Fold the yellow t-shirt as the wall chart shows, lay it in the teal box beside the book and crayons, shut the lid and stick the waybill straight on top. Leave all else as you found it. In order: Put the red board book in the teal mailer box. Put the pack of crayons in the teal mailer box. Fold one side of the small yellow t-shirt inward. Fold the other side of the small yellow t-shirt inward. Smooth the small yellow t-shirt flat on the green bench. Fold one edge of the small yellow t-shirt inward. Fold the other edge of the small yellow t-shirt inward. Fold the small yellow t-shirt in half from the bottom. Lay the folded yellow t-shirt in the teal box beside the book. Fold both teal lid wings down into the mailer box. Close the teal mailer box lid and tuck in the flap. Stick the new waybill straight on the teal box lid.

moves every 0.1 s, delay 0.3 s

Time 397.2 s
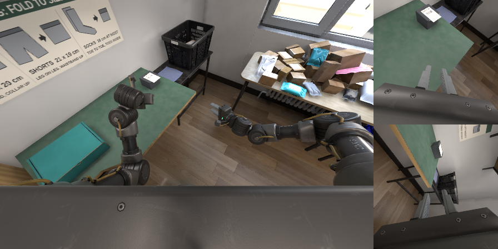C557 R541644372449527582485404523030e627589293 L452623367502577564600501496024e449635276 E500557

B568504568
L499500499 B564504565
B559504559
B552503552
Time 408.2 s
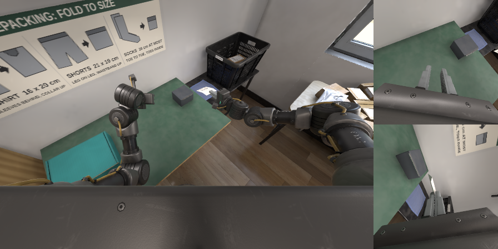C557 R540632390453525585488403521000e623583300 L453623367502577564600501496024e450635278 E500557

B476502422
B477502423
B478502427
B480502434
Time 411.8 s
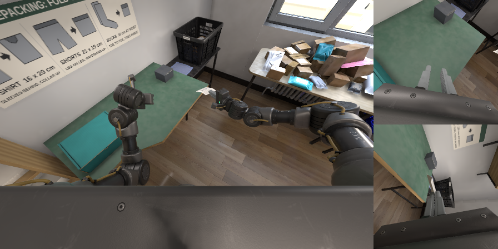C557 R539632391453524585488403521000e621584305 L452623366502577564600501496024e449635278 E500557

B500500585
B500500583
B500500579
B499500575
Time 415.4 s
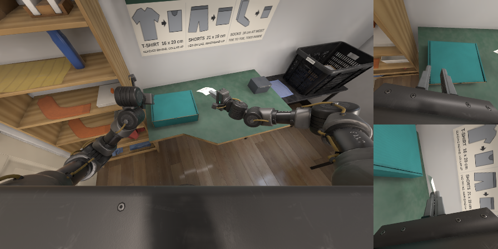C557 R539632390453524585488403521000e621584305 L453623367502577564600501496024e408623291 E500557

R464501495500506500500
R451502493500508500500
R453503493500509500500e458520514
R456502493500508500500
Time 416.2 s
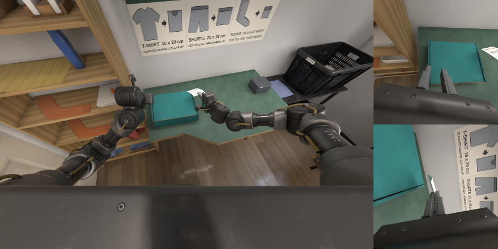C557 R520633388463524590491403523000e606592311 L453623367502577564600501496024e408623291 E500557

R468505496500505500500
R472505496500505500500
R474506496500505500500
R476506497500504500500
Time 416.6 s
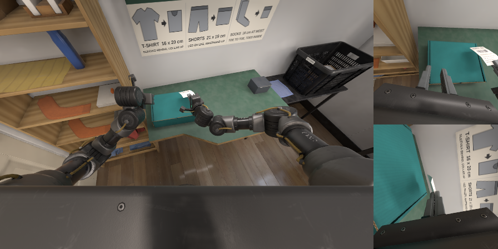C557 R504635386472525593493403524000e585599314 L453623367502577564600501496024e408623291 E500557

R478507498500504500500
R480509499500503500500
R481510499500503500500
R483512499500503500500
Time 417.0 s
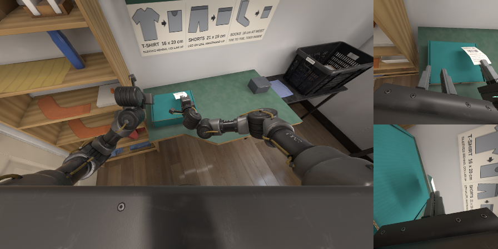C557 R494637385477525594494403524000e573603314 L453623367502577564600501496024e408623291 E500557

R484513498500503500500
R487514499
R489513500500501500500
R494510500500501500500
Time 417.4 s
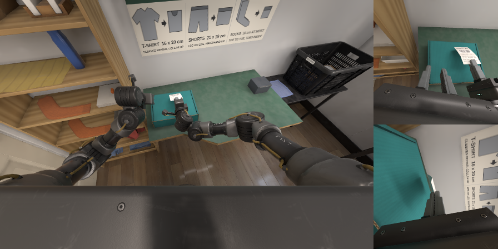C557 R487641385481525595496403524000e562606311 L453623367502577564600501496024e408623291 E500557

hold
hold
hold
R500503500
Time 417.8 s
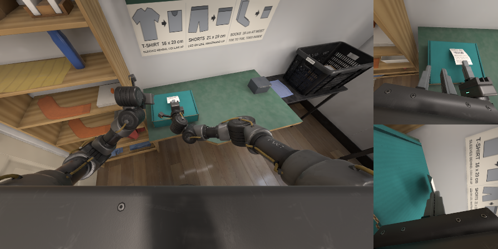C557 R483646385483524596496403524000e558609309 L453623367502577564600501496024e408623291 E500557

R500507500499500500500
R499509499498500499500
R500509499498500499500
R500509497497500499500
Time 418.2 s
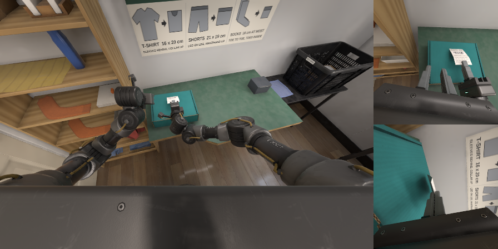C557 R483646385483524596496403524000e558609309 L453623367502577564600501496024e408623291 E500557

R501510496
R501511495497500500500
R501511495497500500500e501502499
R501511496
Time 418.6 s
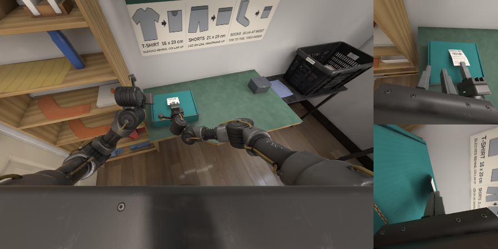C557 R483650385483528595495404527000e557610308 L453623367502577564600501496024e408623291 E500557

R501509497498500499500
R501508498498500499500
R501505498498500500500
hold
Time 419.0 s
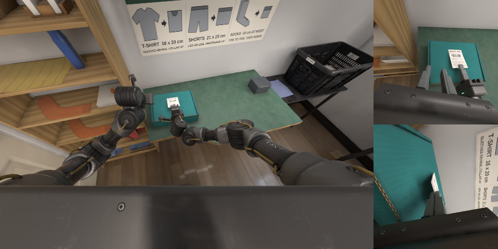C557 R484654383483530594495405530000e557611307 L453623367502577564600501496024e408623291 E500557

hold
R500500500
hold
hold
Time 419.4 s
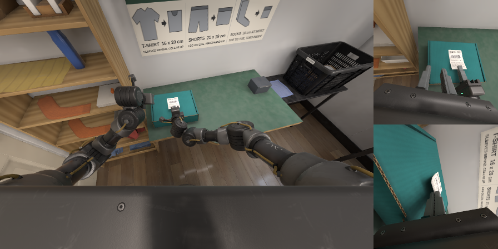C557 R484656382483533593494405532000e558612307 L453623367502577564600501496024e408623291 E500557

L500500501
L500499505502500502500
L499496512504499504500
L499492522507499507500e498494508
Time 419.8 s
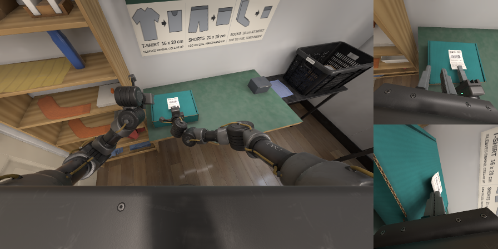C557 R484656382484533593494405532000e558612306 L453623367502577564600501496024e408623291 E500557

L500489532510499508500e501493510
L504487540513501510500e502491512
L508485546515503511500e500487516
L514485550517506511500e499485517
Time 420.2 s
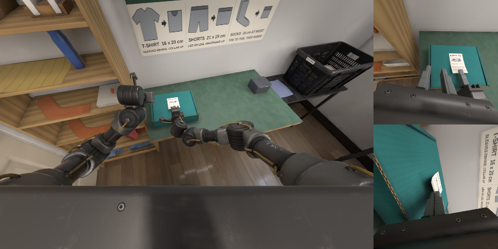C557 R484656382484533593494405532000e558612307 L452622371497574568600506498024e407621293 E500557

L522488551517510510500e499483519
L529493550515514508500e499481519
L535502545511518506500e500480520
L537512538506520504500e500479519
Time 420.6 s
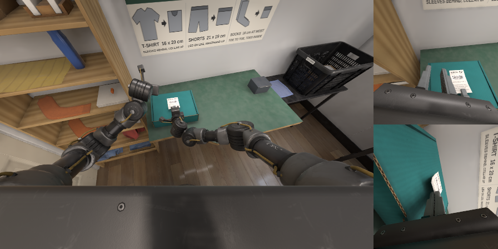C557 R484656382484533593494405532000e558612307 L455617388490559580598520497024e408617299 E500557

L536523529500522501500e500478519
L531532519494522499500e499477518
L523539509488520497500e499477517
L515542500483517496500e499477516
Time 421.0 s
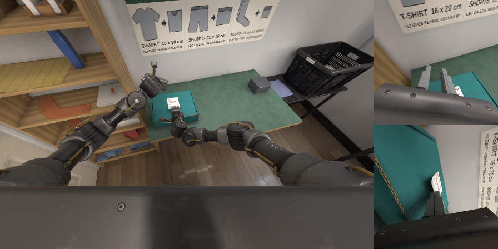C557 R484656382484533593494405532000e558612306 L467617405503545589594530482024e408609307 E500557

L506541492480514496500e500478515
L499537486479510496500e500480513
L494531484479507496500e500483510
L493524484481504497500e500485508
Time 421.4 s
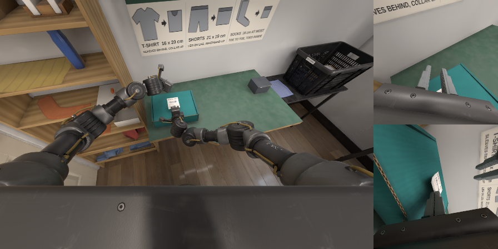C557 R484656382484533593494405532000e558612306 L478632410528557577585522452024e408598315 E500557

L493517486485502498500e501488507
L495511490490501499500e500491505
L497505495
hold
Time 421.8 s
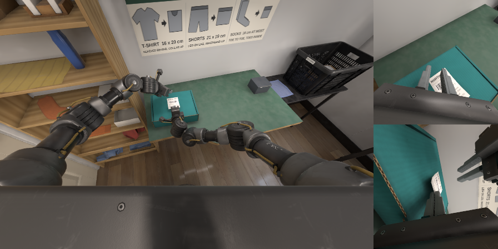C557 R484656382484533593494405532000e558612307 L476643404537573557581505442024e408592318 E500557

L500500499499500500500
hold
hold
L505506501500500500492
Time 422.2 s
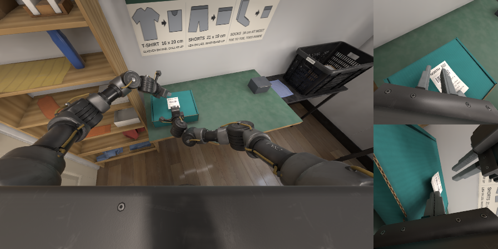C557 R484656382484533593494405532000e558612307 L475645402537577552581501441024e408591318 E500557

L509512502500500500485
L511516502
L511515502501500500491
L509514502
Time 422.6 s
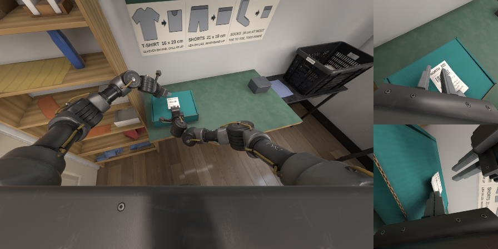C557 R484656382484533593494405532000e558612307 L475646402538577552581500441020e409591319 E500557

L508513501
L506511500
L505510500
L504509500
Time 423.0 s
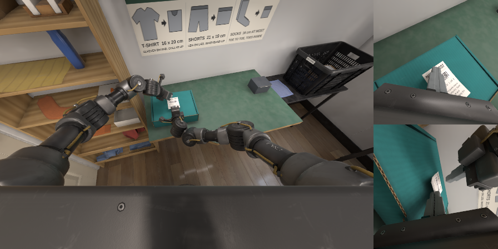C557 R484656382484533593494405532000e558612307 L479652403538576552581500441000e414594319 E500557

L504507500
L502505499
L501503500
L500503500
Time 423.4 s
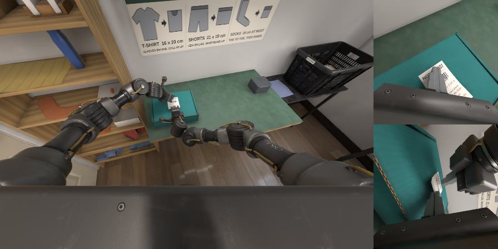C557 R484656382484533593494405532000e558612307 L481656403538576552581500441000e416596318 E500557

hold
L500501500
hold
hold
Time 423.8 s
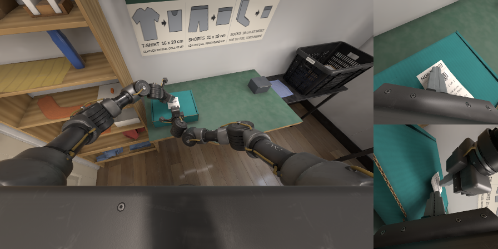C557 R484656382483533593494405532000e558612307 L482657403538576552581500441000e416596318 E500557

R500499500500500500512
R500498500
hold
hold
hold
